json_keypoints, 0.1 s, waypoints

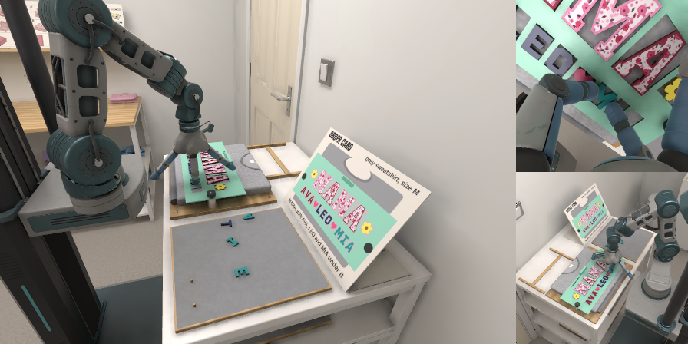R 333 1 67, 0 0 -100, 0 -100 0, 19, tips 0 -19 157, 124 0 138, 0 19 157, -123 0 139. Base. Camera 307 -775 507, 26 83 -49, 96 -28 2
{"arm": {"points": [333.3, 0.7, 187.2, 333.3, 20.1, 67.2, 333.1, -18.7, 67.2], "thumb": [0.0, -18.7, 157.2], "index": [123.8, 0.0, 138.3], "middle": [0.0, 19.0, 157.2], "ring": [-123.2, 0.0, 138.9]}, "base": [0.0, 0.0, 0.000]}

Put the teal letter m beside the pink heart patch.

{"arm": {"points": [333.5, 0.9, 187.5, 333.2, 21.2, 67.5, 333.6, -19.2, 67.5], "thumb": [0.0, -19.4, 157.2], "index": [124.3, 0.0, 138.7], "middle": [0.0, 19.5, 157.2], "ring": [-124.0, 0.0, 137.8]}, "base": [0.1, 0.0, 0.000]}
